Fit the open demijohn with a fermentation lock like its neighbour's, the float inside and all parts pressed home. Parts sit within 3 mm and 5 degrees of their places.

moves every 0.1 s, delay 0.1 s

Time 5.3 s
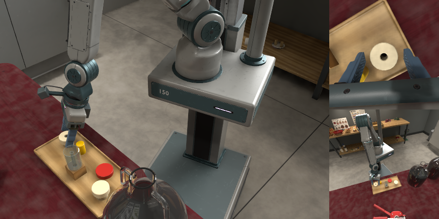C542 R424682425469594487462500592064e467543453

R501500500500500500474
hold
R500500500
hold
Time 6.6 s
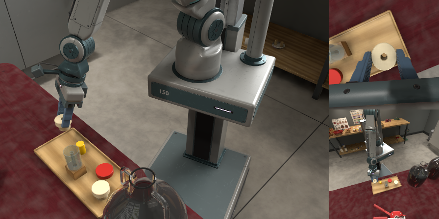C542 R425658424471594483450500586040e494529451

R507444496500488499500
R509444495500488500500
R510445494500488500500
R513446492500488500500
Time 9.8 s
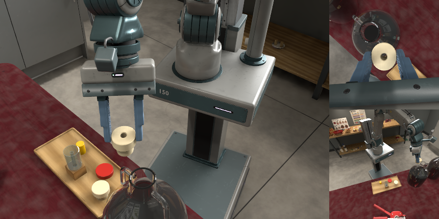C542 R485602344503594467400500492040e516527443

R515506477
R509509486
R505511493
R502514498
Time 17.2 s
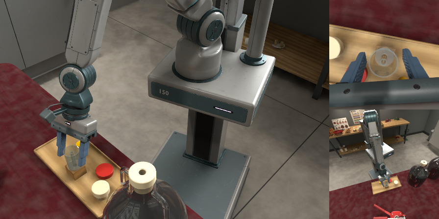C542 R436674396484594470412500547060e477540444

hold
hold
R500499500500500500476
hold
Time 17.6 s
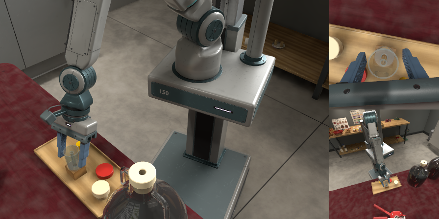C542 R436674396484594470412500547060e476540444

hold
R500500500500500500492
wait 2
R500482500
R501463499e538480497
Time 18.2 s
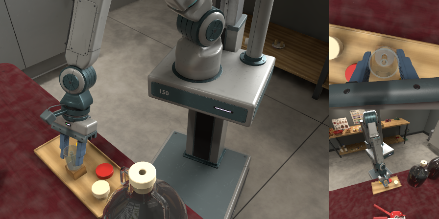C542 R436674396484594470412500547041e479539443

R508448492500497500500
R513447486500494500500
R516446481500492499500
R517446480500491499500
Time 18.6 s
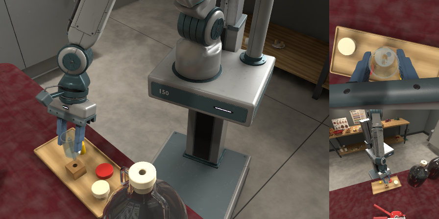C542 R439653393485594469409500542041e498530445

R518447479500491500500
R519448478500491500500
R521449476500491500500
R521450475500492500500
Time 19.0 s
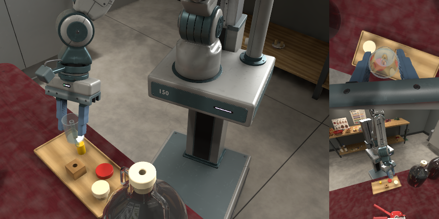C542 R447631384490594468405500530041e509525453

R523452473500492500500
R524454471500491500500
R526456468500491500500
R528459466500491499500
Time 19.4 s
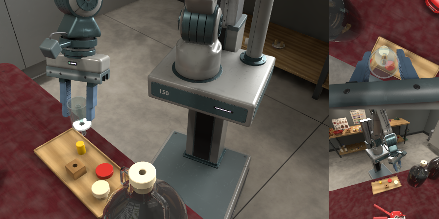C542 R458609371494594467401499517041e514523456

R531463463500492499500
R532468461499492500500
R534474458499491500500
R536479457500491500500
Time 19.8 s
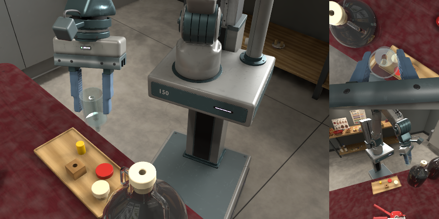C542 R470597358497594466400500507041e516524452

R538488455500491500500
R537496456500492500500
R530502463499493500500
R522504473499495500500
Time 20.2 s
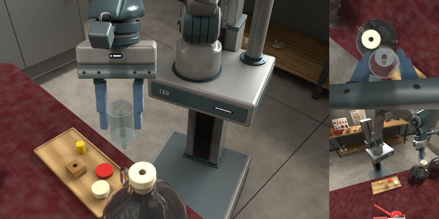C542 R486593340501594467400500495041e518528441

R512503486
hold
hold
hold
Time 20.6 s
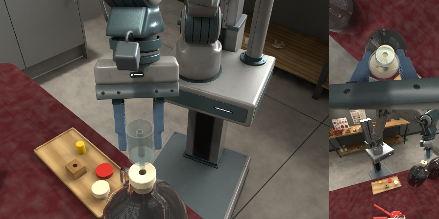C542 R490594335502594466400500492041e518529439

hold
R500504500
R500508500
R500511500
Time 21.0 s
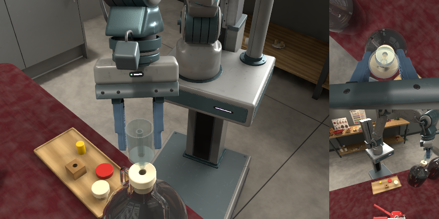C542 R490596335502594466400500492041e518529439

R500511500
R499514500
R499518500500500500490
R500518500
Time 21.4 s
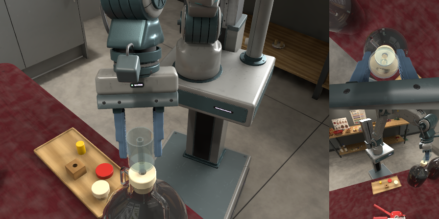C542 R490600335502594466400500492041e518530438

R500516500
R500514499
R500515498
R500518497
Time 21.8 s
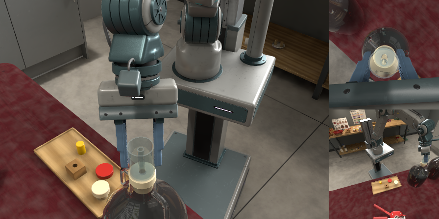C542 R490604335502594465400499492041e518530437

R500520497
hold
hold
R500509499
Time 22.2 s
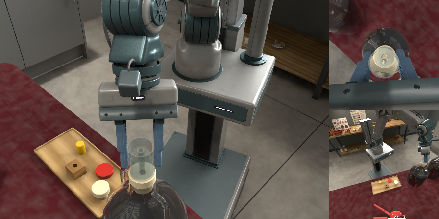C542 R490604335502594465400499492041e518530437

R500500500
R500498501
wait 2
R500499501
R500500501501500500521
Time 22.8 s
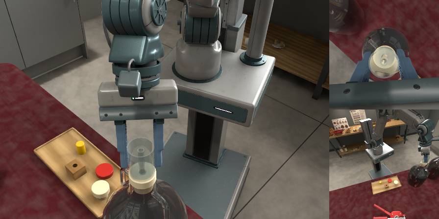C542 R490604335502594465400499492041e518530438

hold
hold
hold
hold
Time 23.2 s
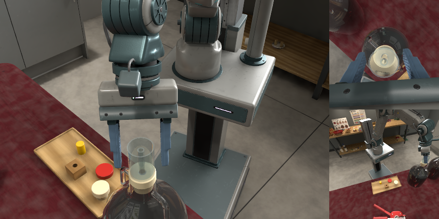C542 R490604335502594466400500492062e518530438

hold
R499483506
R498468513
R492466525500503500500
R486481534500506499500
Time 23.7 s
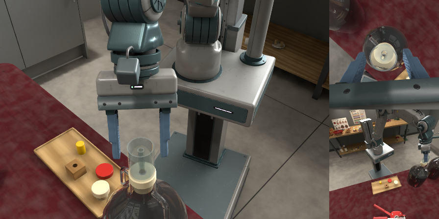C542 R489595340502594466400499493062e519527443

R480502540501509499500
R478518544501509500497
R478528544501509500500
R479532542500509500494
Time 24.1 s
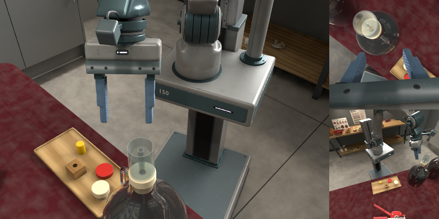C542 R481598355499594466400500504059e518523455

R478534540500509500500
R479535539500508500496
R479535538501508500500
R479536538501509500495
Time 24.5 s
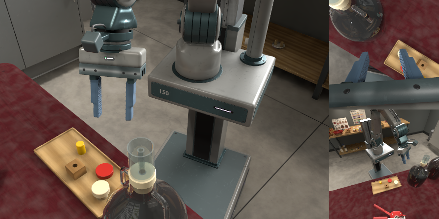C542 R472611371495594466401500516051e517521462

R479537536501509500500
R479538536500509500497
R478538535500509500500
R478539534500509500500
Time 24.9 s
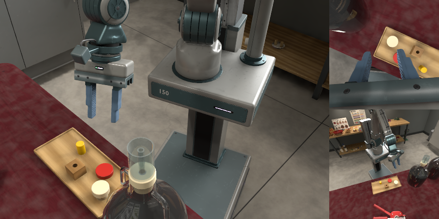C542 R462629388490594468405500530043e515521462

R478540533501508500500
R478540532501508500500
R477541531501509501500
R477542530500509501500
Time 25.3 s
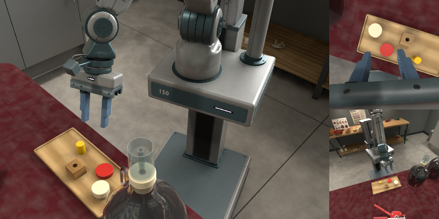C542 R452645401487594470409500541043e508524455

R476542528500509500500e460513491
R476542527500508500500e453515497
R478539523501508500500e450517504
R479537520501507501500e449518511
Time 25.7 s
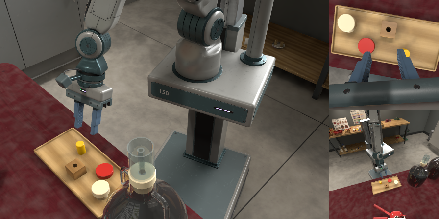C542 R443663412483594472414500552043e490530453

R481533516501506501500e447520523
R484529514501505500500e446522535
R488519509500504500500e456519537
R494509505e476511524
